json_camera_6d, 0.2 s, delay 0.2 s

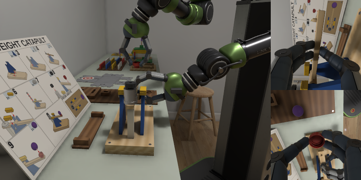R 3 -103 743, 1 95 31, 99 4 -15, 23, tips 0 -20 145, 12 19 146, -12 20 146. L 4 -8 631, -100 1 7, 3 95 31, 4, tips 0 12 145, 12 -9 146, -12 -9 146. Base. Camera 1069, 0 -95 -31
{"right": {"position": [0.003, -0.103, 0.743], "rotation": [0.154, -0.312, 0.938, 0.988, 0.044, -0.148], "gripper": 0.023, "thumb": [0.000, -0.020, 0.145], "index": [0.012, 0.019, 0.146], "middle": [-0.012, 0.020, 0.146]}, "left": {"position": [0.004, -0.008, 0.631], "rotation": [0.063, -0.315, 0.947, 0.031, 0.949, 0.313], "gripper": 0.004, "thumb": [0.000, 0.012, 0.145], "index": [0.012, -0.009, 0.146], "middle": [-0.012, -0.009, 0.146]}, "base": [0.000, 0.000, 0.000]}

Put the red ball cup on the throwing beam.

{"right": {"position": [-0.002, -0.082, 0.679], "rotation": [-0.197, -0.304, 0.932, 0.980, -0.065, 0.186], "gripper": 0.008, "thumb": [0.000, -0.013, 0.142], "index": [0.012, 0.013, 0.144], "middle": [-0.012, 0.012, 0.144]}, "left": {"position": [0.004, -0.007, 0.631], "rotation": [0.063, -0.315, 0.947, 0.032, 0.949, 0.314], "gripper": 0.000, "thumb": [0.000, -0.009, 0.135], "index": [0.012, 0.009, 0.137], "middle": [-0.012, 0.009, 0.137]}, "base": [0.000, 0.000, 0.000]}
